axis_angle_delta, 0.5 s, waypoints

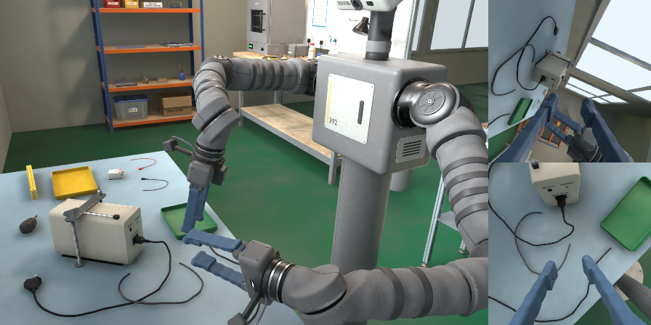R 581 64 129, 19 -15 -97, -63 -78 0, 44. L 631 235 173, 45 -89 -8, 25 4 97, 40. Camera 830 810 591, -42 -83 -38, -89 45 1

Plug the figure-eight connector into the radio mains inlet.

done
